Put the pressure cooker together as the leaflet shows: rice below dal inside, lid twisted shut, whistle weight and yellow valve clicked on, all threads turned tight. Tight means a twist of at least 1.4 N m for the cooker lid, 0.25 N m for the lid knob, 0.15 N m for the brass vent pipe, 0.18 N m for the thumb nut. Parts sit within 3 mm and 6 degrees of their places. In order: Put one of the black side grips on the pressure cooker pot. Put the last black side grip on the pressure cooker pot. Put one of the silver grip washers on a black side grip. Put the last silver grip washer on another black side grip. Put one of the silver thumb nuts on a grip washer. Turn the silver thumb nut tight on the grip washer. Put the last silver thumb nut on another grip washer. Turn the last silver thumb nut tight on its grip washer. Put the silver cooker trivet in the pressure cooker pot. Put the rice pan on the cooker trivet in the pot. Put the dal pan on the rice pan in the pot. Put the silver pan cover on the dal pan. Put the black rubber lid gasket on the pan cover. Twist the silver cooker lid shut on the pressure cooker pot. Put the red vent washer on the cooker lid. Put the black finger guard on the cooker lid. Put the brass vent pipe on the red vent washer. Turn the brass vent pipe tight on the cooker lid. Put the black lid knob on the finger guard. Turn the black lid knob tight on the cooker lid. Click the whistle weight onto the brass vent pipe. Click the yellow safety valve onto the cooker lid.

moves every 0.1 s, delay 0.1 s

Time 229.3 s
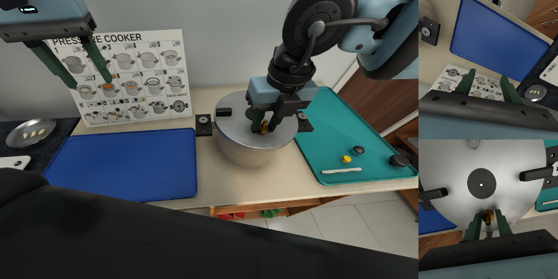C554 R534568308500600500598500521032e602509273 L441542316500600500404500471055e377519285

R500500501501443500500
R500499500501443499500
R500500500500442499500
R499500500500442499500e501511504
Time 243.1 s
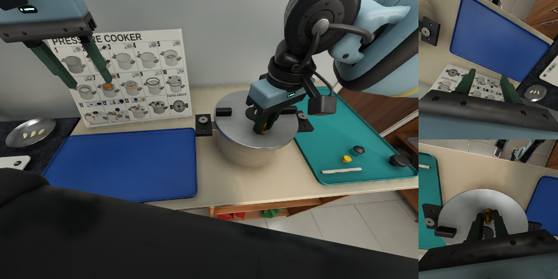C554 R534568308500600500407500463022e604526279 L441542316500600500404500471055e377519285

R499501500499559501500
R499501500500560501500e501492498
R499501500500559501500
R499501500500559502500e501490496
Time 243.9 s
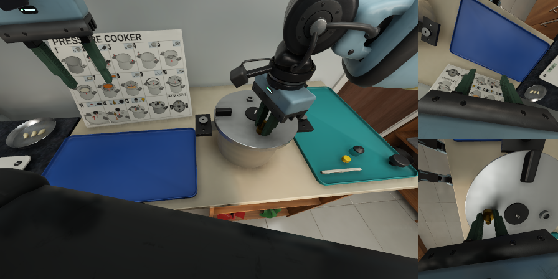C554 R534568308500600500480501598022e604519277 L441542316500600500404500471055e377519285

R499501500500559501500
R499501500500559501500e498488496
R499501500500560501500
R499501501500559501500
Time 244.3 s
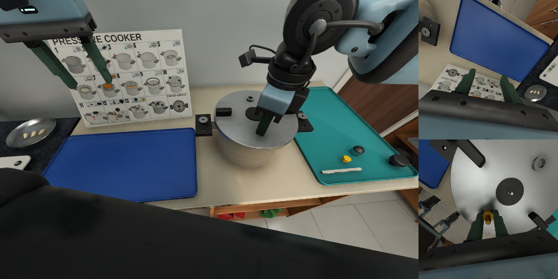C554 R534568308500600500562500579022e603514275 L441542316500600500404500471055e377519285

R499501501500559501500e497488496
R499501501500559501500
R500501501500559501500
R500501501500560501500e496485494
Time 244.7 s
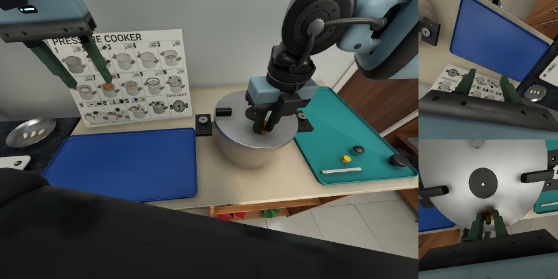C554 R534568308500600500600500504022e602508273 L441542316500600500404500471055e377519285

R500502501500560501500
R500502501500556500500
R500501500500536500504
R500501500500515500500
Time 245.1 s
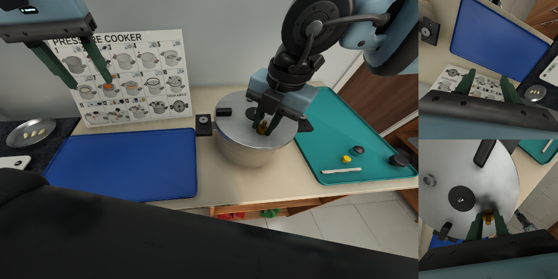C554 R534568308500600500569500428025e600503271 L441542316500600500404500471055e377519285

hold
hold
hold
hold
R500501500500513500500
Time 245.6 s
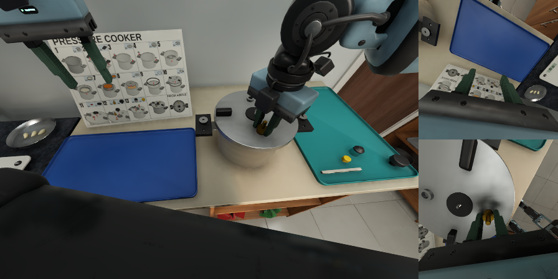C554 R534568308500600500559500419024e600502270 L441542316500600500404500471055e377519285

R500501500500524500500
R500500500500519500500
R501500500500508500500
R501500500500501500504
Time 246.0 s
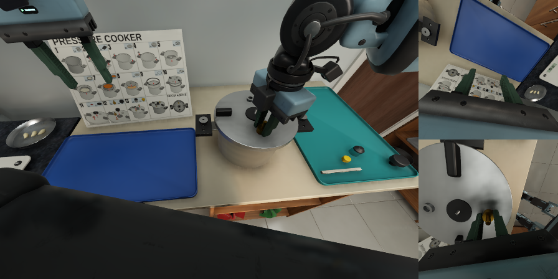C554 R534568308500600500538500408023e599500270 L441542316500600500404500471055e377519285

R501500500500500500500
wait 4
R501500500500500500510
hold
hold
hold
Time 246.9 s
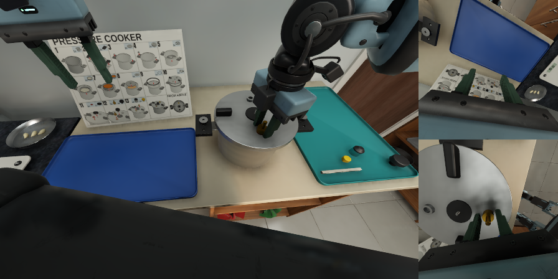C554 R534568308500600500538500407032e599500270 L441542316500600500404500471055e377519285

R499500500
hold
hold
hold
R500493500
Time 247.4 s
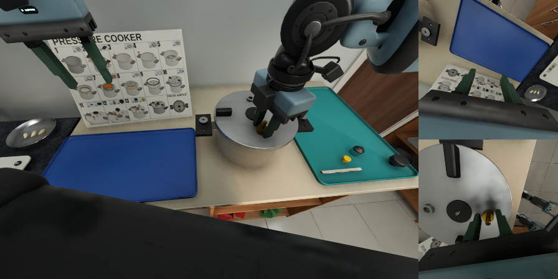C554 R534568308500600500538500407032e599500270 L441542316500600500404500471055e377519285

R500485500e498491495
R502474500500499500500
R506470500500496500520
R517478500500490500500
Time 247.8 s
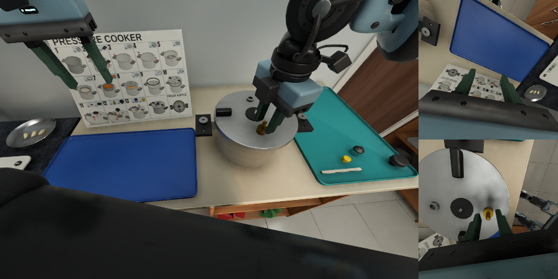C554 R534562308500600500539500408032e599498268 L441542316500600500404500471055e377519285

R530491499500482500500
R544504498500474500500
R553512498500468499500
R558517497500464499500
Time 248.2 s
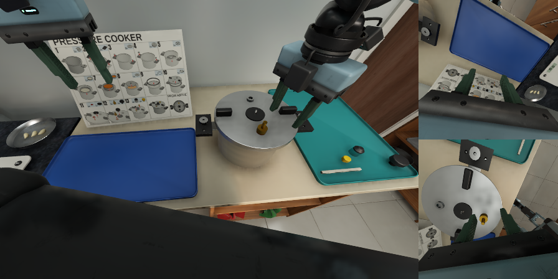C554 R546557308499600500560500420052e609500263 L441542316500600500404500471055e377519285

R559519497500463499500e539527473
R560520498500463499500e535526471
R560520498500463499500e531525470
R560519498500463500500
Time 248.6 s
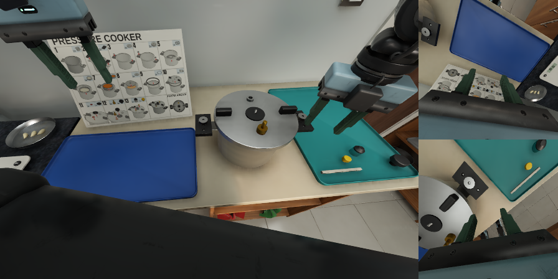C554 R571565307500600500592500462052e625512252 L441542316500600500404500471055e377519285

R559519497500463499500
R560520497500463499500
R560520498500463499500
R560519498500463499500e513518474
